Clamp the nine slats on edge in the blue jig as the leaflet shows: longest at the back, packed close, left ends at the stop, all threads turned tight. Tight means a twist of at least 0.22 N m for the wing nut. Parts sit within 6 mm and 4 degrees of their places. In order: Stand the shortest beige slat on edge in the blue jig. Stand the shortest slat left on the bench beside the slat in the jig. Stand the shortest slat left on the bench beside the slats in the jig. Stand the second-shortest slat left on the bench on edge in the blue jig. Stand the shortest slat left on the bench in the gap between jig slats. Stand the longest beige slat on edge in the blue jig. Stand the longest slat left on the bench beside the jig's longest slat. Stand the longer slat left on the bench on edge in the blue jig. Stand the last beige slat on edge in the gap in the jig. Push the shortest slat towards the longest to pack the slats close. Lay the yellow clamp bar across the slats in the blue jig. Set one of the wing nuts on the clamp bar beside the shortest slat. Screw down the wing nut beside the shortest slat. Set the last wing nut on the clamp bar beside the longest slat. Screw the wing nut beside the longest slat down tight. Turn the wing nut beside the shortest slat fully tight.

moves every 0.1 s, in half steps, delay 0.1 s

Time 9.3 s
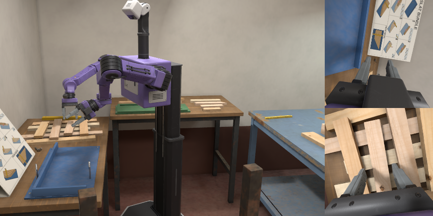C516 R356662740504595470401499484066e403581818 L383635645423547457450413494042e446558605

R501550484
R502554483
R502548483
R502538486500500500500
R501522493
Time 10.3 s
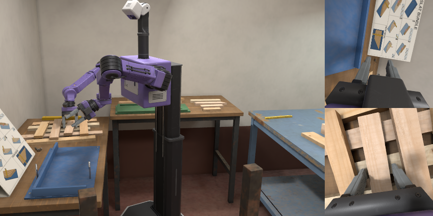C516 R356675736505595470401500484051e399589814 L382635645423547457450413494042e446558605

hold
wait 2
R502474491500500497500
R503450479
R509436449501500493500
R514438419502500489500
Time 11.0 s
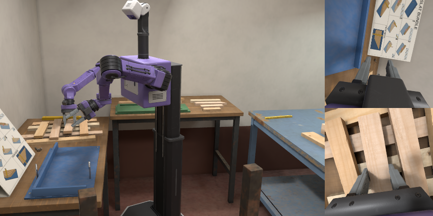C516 R357671734506595470401501484049e399589815 L382636645423547457450414494042e446558605

R519450393503502484500
R520462383503502481500
R522470380502502480500
R522470380502500480500
R524468381502500480500
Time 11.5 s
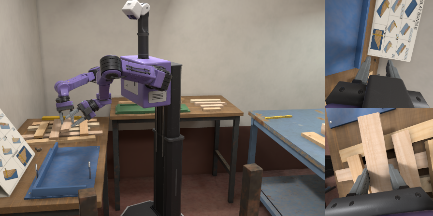C516 R361660709519594472402515485049e389599802 L382636644423547457450414494042e446558605

R522466380503502479500
R522464383503502479500
R522462383502502477500e466516383
R522460383502502477500e474510382
R524460384502502477500e481504381
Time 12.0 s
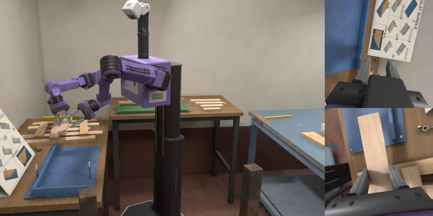C516 R366652681535590474407533487049e377605777 L382635644423547457450413494042e445558605

R523458386502502480500e485496379
R521458390502502480500
R519464407501502484500
R515474430501502487500
R508486461
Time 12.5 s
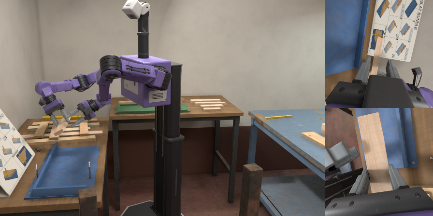C516 R371643657549584476413548489049e375604750 L382636644423547457450413494042e445557605

hold
hold
hold
hold
L485510489
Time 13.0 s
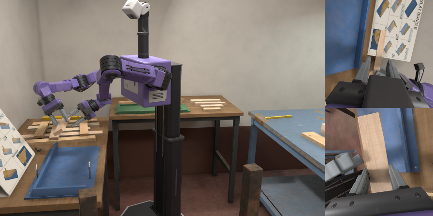C516 R372642653551583476414549489049e375603745 L382635645423547457450413494042e445557605

L471518482500500500488
L465522479
L469520483
L481512491
hold
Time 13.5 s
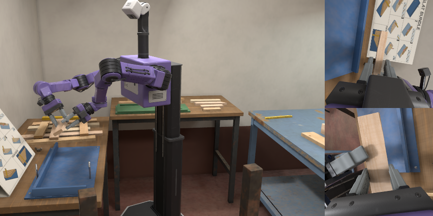C516 R372642653551583476414549489049e375603745 L376639641423547457450414494030e445561604

hold
L500498500501500501479
R500498500
hold
L500500500500500500500
hold
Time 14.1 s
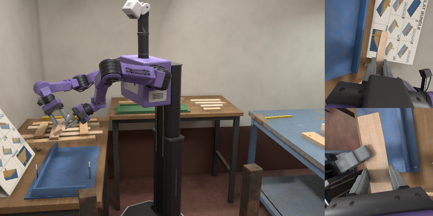C516 R372642653550583476414549489049e375603744 L376640641423547457450413493017e445561604

hold
R500500500500500500513
hold
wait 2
R489486509500500500504
R469462526
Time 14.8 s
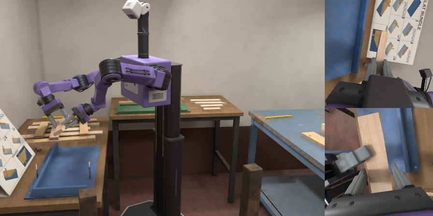C516 R372642653550583476414549489062e375603744 L376640641423547457450413493017e445562604

R447452552499498504500 L508502485500500494500e515502481
R436466577498498509500 L523508459502500483500
R434492597498498511500 L542516427504500471500
R437514605498498514500 L555520404507500463500
R440526608498498517500 L563524392506500457500
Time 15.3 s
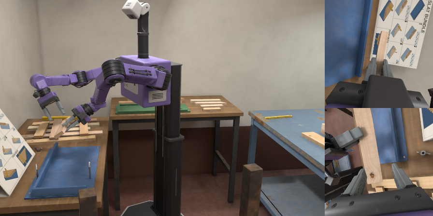C516 R362635664548584475412546488066e372598754 L378641636426553458445417493017e451561598

R439534606498498520500e510502587 L567522388506500457500
R436536607497498521500e516504584 L567522388506500454500
R432538605497498524500 L567522388506498454500
R429536605497498524500 L567522388506498454500e585496469
R430536604497498524500 L567522388505498456500e575498476
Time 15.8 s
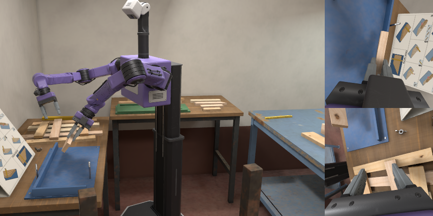C516 R346642691533590473406530486066e375598775 L394647609451578461418444490017e474559583

R429532603498498523500 L567520388506498454500e560498484
R430532604497498521500 L567518388506498454500e546496491
R427528604497498519500 L568518386505498453500e532496494
R429530605497498519500 L568518386503500455500
R431530603498498517500 L560514398505500459500
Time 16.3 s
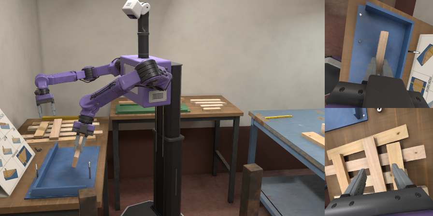C516 R329650715517594471402513483066e380596790 L410652583482592466404476487017e488558579

R433538601499498516500 L550512418504500466500
R442542582498500511500 L534506444502498477500
R457548556499500510500
R476540527
R491524510 L501498499
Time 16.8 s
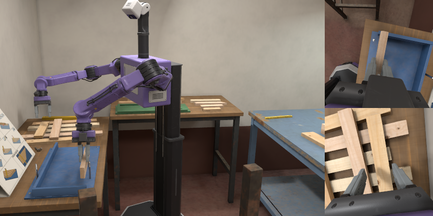C516 R315659735507595469402502482066e383596795 L420654566504595468401499487017e489558579

R499508501
L501500499
hold
hold
R501512496 L500528500
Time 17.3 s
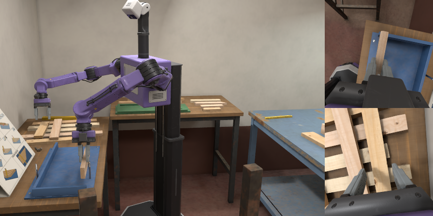C516 R314662736506595469402500482066e383597794 L420654566504595468401500487017e489558579

R502524491 L501554499
R502536486 L503568494
R501540484 L501560493500502500500
R502542486e501526484 L501546493
R502542489499500501500 L503532494
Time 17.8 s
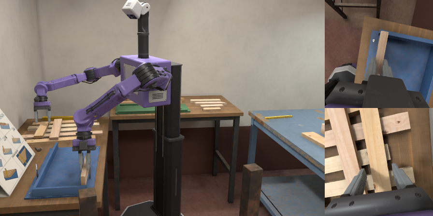C516 R314668734506595469402500482066e382599792 L420665565504595468401500487017e485563579

R504534490 L501520496500500500500
R502524491 L501512496
R501512493
R501506496
hold
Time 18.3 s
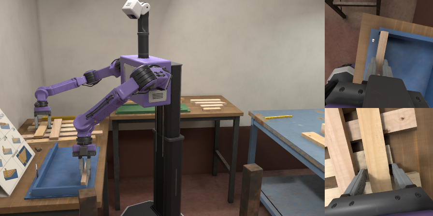C516 R314675732506595469402500482066e382603790 L420670565505594468401500487017e483565579

R501500499500500500474 L501502496500500500510
L500502494500500500505
hold
hold
L501498501
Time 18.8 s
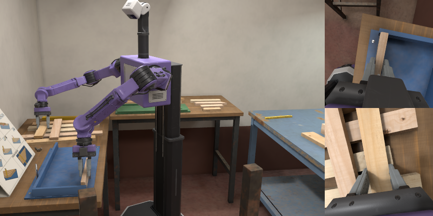C516 R315675732506595469402500482049e382603790 L420670564505594468401500487022e483565579

hold
hold
hold
R504476493501500499500 L500470500
R512452484 L499438501
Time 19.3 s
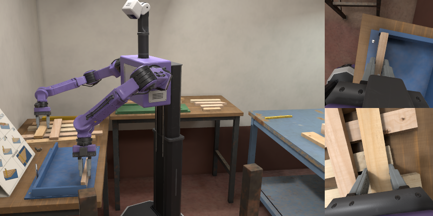C516 R315675732506595469402500482049e382603790 L420670564505595468401500487022e483565579

R529436462501500493500 L496406513499500504500
R549438439501500490500 L493398531499500510500
R564452420502502486500 L480416563497500521500
R571464410502502486500 L468446595496500531500
R573472404502502483500 L460468615495500538500e511500499
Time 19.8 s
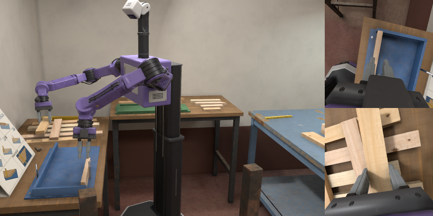C516 R324663720512595470402507483049e381600790 L418650572496594466401491487022e491557579

R573476404502500483500 L458476624495500541520
R572474406502500480500e485514454 L457478625495500544500
R573470407502502480500 L457478625495500544500
R573468407502502477500 L454478625496500543500
R573468407503502479500 L451478623496500543500
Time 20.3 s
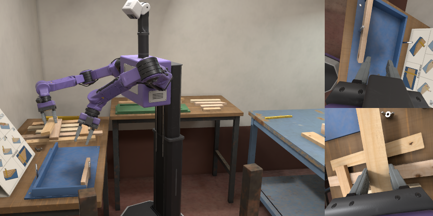C516 R339657700524593472403520484049e378601781 L409645597468587462408462488042e489556580

R572466409502502477500 L445478623496502543500
R572464409503502479500 L442480620496502543500e392498545
R572462409503502479500 L438480619495502541500e383504558
R572464409503502479500 L436480618495500541500e379508571
R569464409502502480500 L434478615495500541500
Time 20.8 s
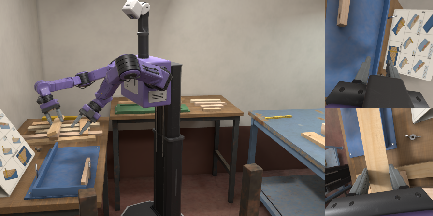C516 R356650679539588474408537487049e374602767 L396640625442570459426433490042e466554589

R566464412500502482500 L435480611496502540500
R557470428499502486500e503508440 L445484593496502534500
R544476445499502489500e505508456 L460486571497502527500
R524486470e504508474 L478492542
Re501502487
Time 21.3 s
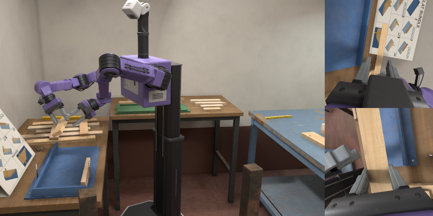C516 R370643661550583475413549489049e374603752 L383636648424550457448415493042e444556608

R503498497
hold
hold
L485508492
L471518484500500500488
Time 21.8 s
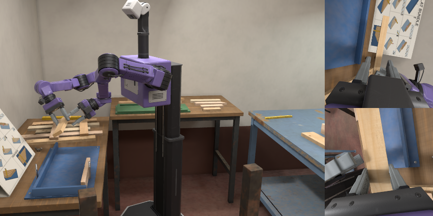C516 R371642659551582475414550489049e374604750 L382636650423548457450414493042e442557611

L465522479
L469520480
L481512488
hold
hold
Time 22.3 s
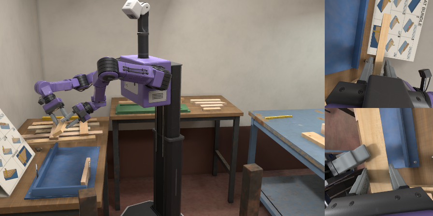C516 R371642659551582475414550489049e374604750 L375640646423548457450414493030e442560609

L503500500500500500479
hold
hold
L500500500
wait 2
R500500500500500500513
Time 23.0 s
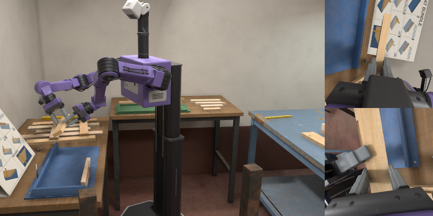C516 R371642659551582475414550489049e374604750 L375640646423548457450414493017e442560609

hold
L500498500
hold
R492484509500500500504
R476460527500500503500
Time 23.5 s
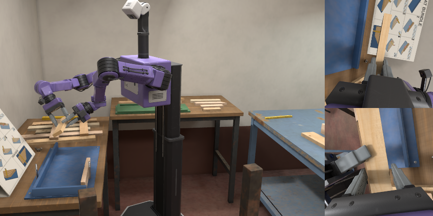C516 R371642659551582475414550489062e374604750 L375640646423548457450414493017e442560609

R466446556499498507500 L508502485501500496500
R469452585498496511500 L519508461503500484500
R481472607497496516500 L533516430504500471500
R495492619497496519500 L544520407504500463500
R506512621498494520500 L551522395505500459500
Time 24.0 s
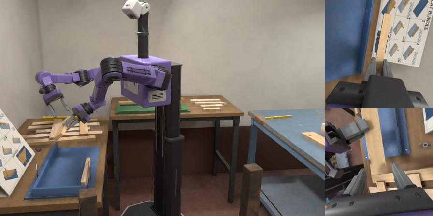C516 R365633675544586474410542487066e373598763 L379642638430557458440421492017e447560603

R509522621498494520500e536498621 L553522391505500456500e591496426
R513532620498494520500 L553524391506500454500
R514540618497494519500 L553522391506498454500
R517546615497494519500 L553522391506498454500
R520546615498494517500 L554520393505498456500
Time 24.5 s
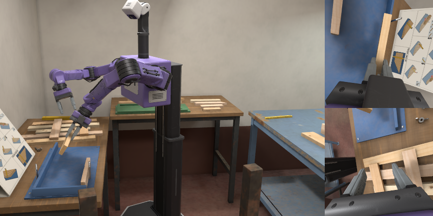C516 R367638700532591473406528482066e381597792 L390647615451578461418444490017e467558587

R520544615498496517500 L554520393505500456500
R518542614498496517500 L554518393505500456500
R517540615497496516500 L554518393506500454500e529502489
R516538617497496516500 L554516393506498454500
R516540614497496516500 L550516403505498459500
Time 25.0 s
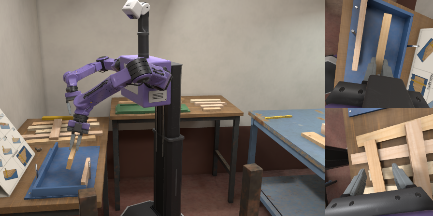C516 R371649729518594471403512478066e399583815 L403652588485593466403480488017e478557582

R514546610497496516500 L540510420503500467500
R513552590498496514500 L526506448500500479500
R511552559498498511500e530466506 L513502474499500489500
R509542529e507484501
R503524511
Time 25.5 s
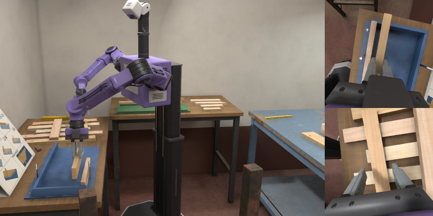C516 R374660749508595469403500476066e415567823 L410654574504595468401500487017e479558582

hold
hold
hold
R501500499500498500500
R500500500
R501506499 L500514500
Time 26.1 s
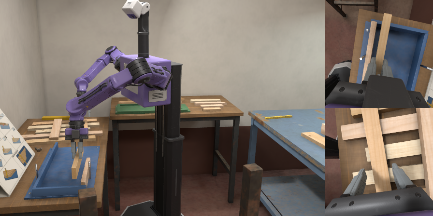C516 R374662750508595469403500475066e415566823 L410654574504595468401500487017e478558582

R503516494 L500542500
R504530490 L501562499
R502538486 L501564496
R502542486 L501552493
R502542486 L502540491
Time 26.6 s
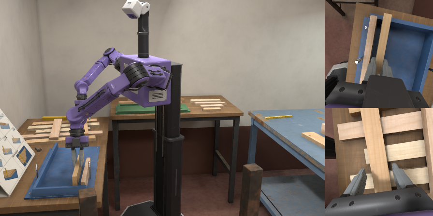C516 R375668748508595469403500475066e412570823 L410665573505594468401500487017e475562582

R505538488 L503526494
R504530490 L501516493
R501518493 L501510493
R501508496
hold
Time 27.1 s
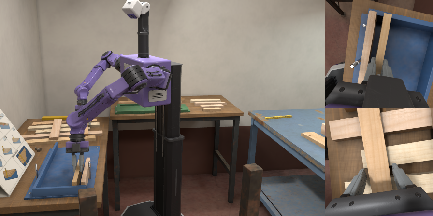C516 R375675746508595469403500475066e408575821 L410669573504595468401500487017e473565582

hold
R500498497500500500474 L503502494500500500510
L503502494500500500505
hold
R500500500
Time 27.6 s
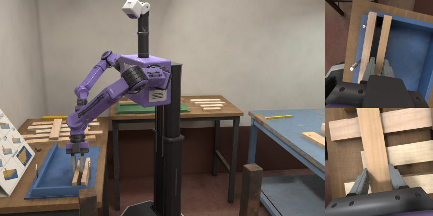C516 R375675746508595469403500475049e408575821 L411670572504595468401500487022e473566582

hold
hold
hold
hold
R500478492 L500474500
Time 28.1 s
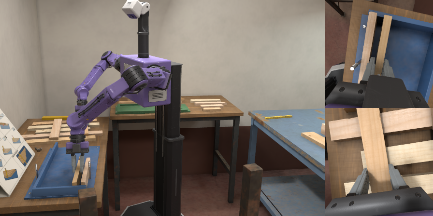C516 R375675746508595469403500475049e408575821 L411670572504595468401500487022e474566582

R496456478500502497500 L499444501
R492442449503502494500 L498412509500500503500
R488444421502502491500 L495400520499500507500
R482458398502502489500 L487416550498500520500e542464498
R479472389501504487500 L479442580496500531500e534480498
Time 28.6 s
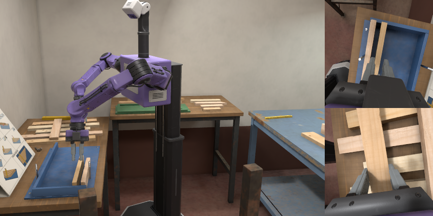C516 R374665735511595470403504476049e406578820 L410654575501594467401497487022e478558582

R477482385502504486500 L474464603495500538500e520492499
R479484386504504487500e431584421 L472472612495500541520
R480484385504502487500 L470476613495500541500
R482482386501504487500 L472478612495500541500
R480478385501504487500 L469478612496500543500
